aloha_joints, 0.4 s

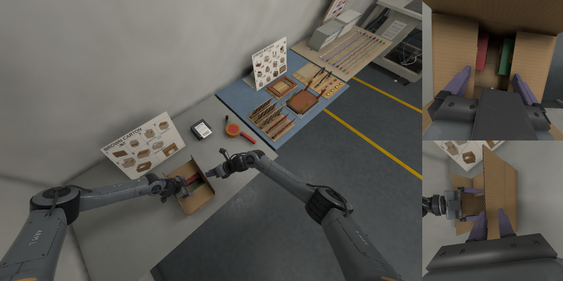R joints 39 24 -70 70 -48 2 -102, 443 8 203, -4 70 -71, 56 -58 -60, 26. L joints 49 38 -107 87 -23 -22 65, 388 143 116, 19 -29 -94, -84 -54 0, 94. Torso joints 761. Base. Head 0 63. Camera 223 0 1034, 45 0 -89, 0 -100 0
[0.858, 0.660, -1.865, 1.511, -0.401, -0.377, 1.132, 1.00, 0.684, 0.420, -1.230, 1.214, -0.833, 0.043, -1.787, 0.28, 0.761, 0.000, 0.000, 0.000, -0.001, 1.101]

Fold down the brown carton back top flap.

[0.855, 0.659, -1.865, 1.508, -0.400, -0.375, 1.134, 1.00, 0.741, 0.354, -1.284, 1.093, -0.867, 0.089, -1.870, 0.28, 0.761, 0.000, 0.000, 0.000, -0.001, 1.101]
